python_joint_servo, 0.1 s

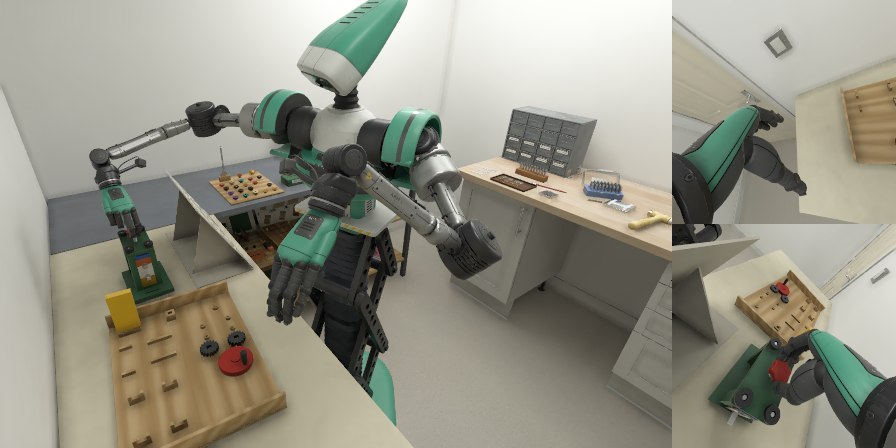R joints 57 85 -70 72 129 -78 -95, 379 -508 1051, -1 0 -100, 28 96 -1, 29, tips 13 24 124, 24 68 125, 6 68 125, -10 41 57, -22 41 52. L joints 52 45 -27 114 47 -101 36, 494 227 1235, 0 0 -100, -100 0 0, 96, tips 15 12 123, 21 -106 124, 4 -106 125, -13 -107 122, -28 -104 102. Torso joints 417. Base. Camera 874 545 1631, -73 -48 -48, -55 83 2
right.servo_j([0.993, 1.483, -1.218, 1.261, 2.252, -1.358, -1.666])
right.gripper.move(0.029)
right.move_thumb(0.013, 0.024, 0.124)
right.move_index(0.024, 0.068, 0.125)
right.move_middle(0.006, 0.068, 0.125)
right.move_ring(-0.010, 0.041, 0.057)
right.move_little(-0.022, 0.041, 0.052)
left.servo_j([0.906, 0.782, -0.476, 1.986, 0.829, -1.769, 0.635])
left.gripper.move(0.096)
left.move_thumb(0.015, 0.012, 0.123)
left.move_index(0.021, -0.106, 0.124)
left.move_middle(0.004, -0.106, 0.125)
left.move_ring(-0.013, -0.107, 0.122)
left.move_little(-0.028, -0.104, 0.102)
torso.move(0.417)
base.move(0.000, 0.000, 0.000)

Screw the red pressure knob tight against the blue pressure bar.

right.servo_j([0.991, 1.487, -1.219, 1.265, 2.256, -1.347, -1.665])
right.gripper.move(0.014)
right.move_thumb(0.020, 0.060, 0.110)
right.move_index(0.021, 0.049, 0.119)
right.move_middle(0.005, 0.050, 0.117)
right.move_ring(-0.011, 0.042, 0.057)
right.move_little(-0.022, 0.042, 0.051)
left.servo_j([0.907, 0.780, -0.478, 1.984, 0.827, -1.769, 0.635])
